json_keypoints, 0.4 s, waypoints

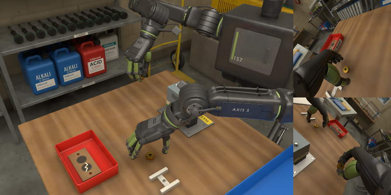R 409 -272 906, 1 1 -100, 100 -4 1, 17, tips 15 29 124, 24 59 126, 6 61 126, -10 42 56, -22 41 52. L 605 -60 837, -1 1 -100, -59 81 1, 69, tips 15 -5 124, 21 -89 126, 4 -89 126, -13 -89 122, -28 -91 109. Base. Camera 1013 278 1416, -61 -52 -60, -65 76 0
{"right": {"points": [407.7, -273.2, 1025.5, 390.6, -271.3, 905.3, 427.2, -272.7, 905.7], "thumb": [14.9, 28.5, 124.2], "index": [24.3, 59.0, 125.5], "middle": [6.2, 61.3, 125.7], "ring": [-10.0, 41.8, 56.5], "little": [-21.6, 41.2, 51.5]}, "left": {"points": [606.0, -60.3, 956.5, 578.6, -23.8, 836.9, 631.4, -95.4, 836.1], "thumb": [14.8, -4.8, 124.4], "index": [20.8, -88.8, 125.9], "middle": [3.8, -88.6, 125.6], "ring": [-12.6, -89.0, 121.6], "little": [-27.9, -90.6, 108.8]}, "base": [0.0, 0.0, 0.000]}

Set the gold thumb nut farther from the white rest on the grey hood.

{"right": {"points": [397.9, -190.5, 1077.1, 387.5, -187.2, 957.1, 408.8, -191.1, 957.2], "thumb": [16.7, 46.6, 118.8], "index": [22.6, 50.6, 122.7], "middle": [5.9, 52.0, 122.0], "ring": [-10.6, 42.3, 56.0], "little": [-21.0, 40.8, 52.0]}, "left": {"points": [605.8, -60.4, 956.8, 578.6, -23.8, 837.2, 631.0, -95.6, 836.3], "thumb": [14.9, -4.3, 124.4], "index": [20.7, -89.4, 125.8], "middle": [3.9, -89.3, 125.6], "ring": [-12.6, -89.1, 121.6], "little": [-27.9, -90.0, 109.0]}, "base": [-0.1, 0.1, 0.000]}
